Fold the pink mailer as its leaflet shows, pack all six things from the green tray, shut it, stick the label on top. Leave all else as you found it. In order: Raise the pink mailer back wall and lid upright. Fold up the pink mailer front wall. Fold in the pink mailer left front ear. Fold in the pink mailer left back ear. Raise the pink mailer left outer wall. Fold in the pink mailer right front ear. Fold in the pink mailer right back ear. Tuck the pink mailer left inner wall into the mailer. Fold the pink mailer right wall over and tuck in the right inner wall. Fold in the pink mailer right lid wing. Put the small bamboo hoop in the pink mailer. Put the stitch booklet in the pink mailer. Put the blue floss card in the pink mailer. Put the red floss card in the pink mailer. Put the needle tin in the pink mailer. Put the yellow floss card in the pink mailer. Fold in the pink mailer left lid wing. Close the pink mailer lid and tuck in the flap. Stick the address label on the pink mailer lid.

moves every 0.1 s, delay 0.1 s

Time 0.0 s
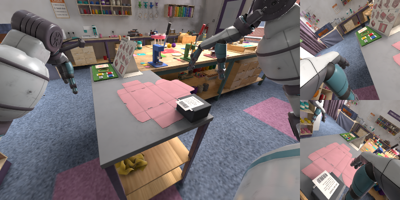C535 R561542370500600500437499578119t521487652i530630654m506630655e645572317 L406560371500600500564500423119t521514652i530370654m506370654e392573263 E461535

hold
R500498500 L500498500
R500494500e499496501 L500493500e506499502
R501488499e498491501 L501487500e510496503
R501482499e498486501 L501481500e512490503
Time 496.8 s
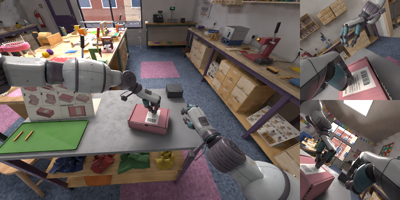C542 R548614347489572569489430571012t522541653i530574655m506574655e644618219 L505626366514599499401514506000t518447652i525436655m509444578e384534318 E500542

L497504485
L497504485
L497504485
L496504485
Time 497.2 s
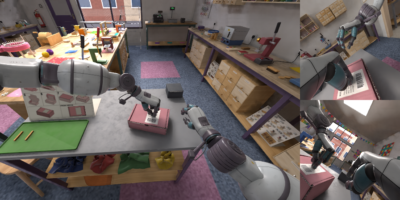C542 R548614347489572569489430571012t522541653i530574655m506574655e644619219 L504626361514599499401514505000t518447652i525436655m509444578e381533316 E500542

L496503485
L497504485
L498504485
L497504486
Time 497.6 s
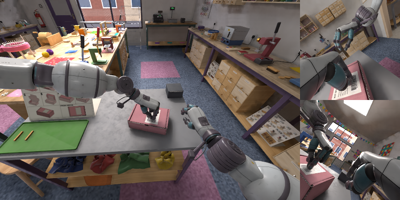C542 R548614347489572569489430571012t522541653i530574655m506574655e644619219 L503626355514599499401514505000t518447652i525436655m509444578e379532314 E500542

L498503491
L499503496
hold
hold
L500504499
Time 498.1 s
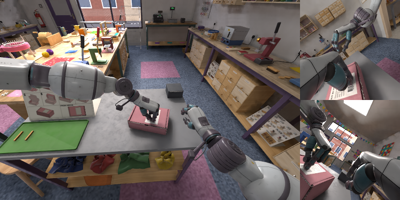C542 R548614347489572569489430571012t522541653i530574655m506574655e644619218 L503627352514599499401514505000t518447652i525436655m509444578e377531313 E500542

hold
L500504503
L500504509
L500504515
L501504518
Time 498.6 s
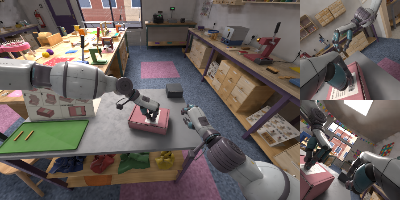C542 R548614347489572569489430571012t522541653i530574655m506574655e644619219 L503627354514599499401514506000t519447652i525436655m509444578e378532314 E500542

L501504518
L501504518
L500504519
L500505519
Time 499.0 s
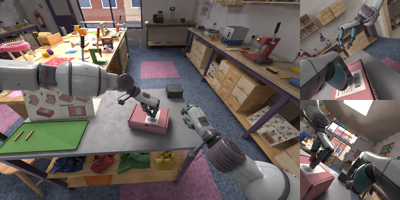C542 R548614347489572569489430571012t522541653i530574655m506574655e644619219 L503626361514599499401514505000t519447652i525436655m509444578e380535315 E500542

L501504518
L501505518
L501504519
L500504519t506474488i506534483
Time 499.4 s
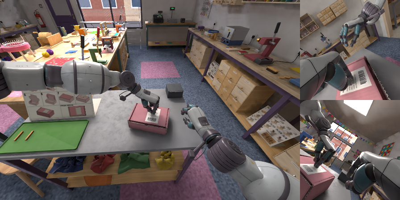C542 R548614347489572569489430571012t522541653i530574655m506574655e644619219 L504626368514599499401514506000t519447652i525436655m509444578e382538317 E500542

L500504517t506478491i506529486m500500501
L500504518t505482493i504525489m500500502
L501504514t504487495i503520491m500500503
L500504508t504491497i503516494m500501503
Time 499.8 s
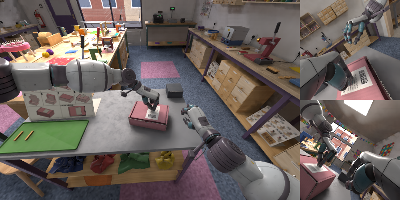C542 R548614347489572569489430571012t522541653i530574655m506574655e644619219 L504626375514599499401514505000t519448652i526436655m509444580e385540319 E500542

Lt502495499i500511496m500501504
L499505502t501497499i498508497m500501504
Lm500500504
Lm500500504
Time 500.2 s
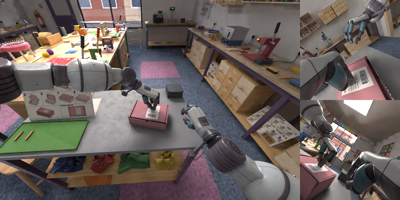C542 R548613347489572569489430571012t522541653i530574655m506574655e644619219 L504626375514599499401514505000t521449652i526435655m509446585e386541319 E500542

Li501510497
L499502505
L500498511m500500501
L501497518t502495499
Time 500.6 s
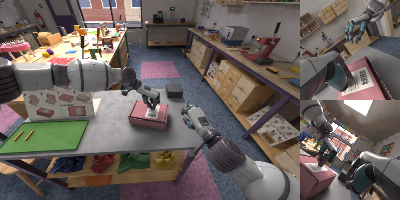C542 R548614347489572569489430571012t522541653i530574655m506574655e644619219 L504626376514599499401514505000t520451653i526437655m509446588e386541319 E500542

L501497523t502496499i500502499e512502507
L501501520m500500501
L501504512t503494499
L501507504i500503499
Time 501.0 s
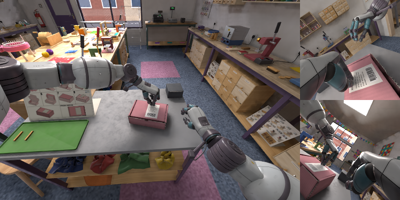C542 R548613347489572569489430571012t522541653i530574655m506574655e644619218 L504625384514599499401514506000t520453653i526438654m509446589e390542321 E500542

L500507502t502493498
L500507500t501494498i500502499
L500507498i500503499
L499507495t502492498i501506498m500500499
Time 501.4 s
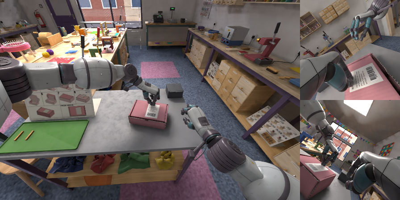C542 R548613347489572569489430571012t522541653i530574655m506574655e644619219 L505625385514599499401514505000t520452653i525438654m509446589e391543322 E500542

L498507490t503490498i501507498
L497507485t504490498i501508498m500500498
L496506483t505493499i501506498
L496505484t505493498i502509497e491497495
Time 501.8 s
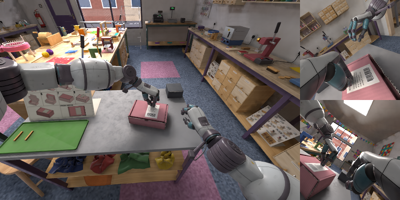C542 R548614347489572569489430571012t522541653i530574655m506574655e644619219 L504626381514599500401514505000t517449652i525436655m509446588e388542320 E500542

L497504487t505497499i501505498
L497499490t504499500i500502499m500500501
L496491493t504496499i500505499m500500502
L496487495t504492498i501506498m500500501
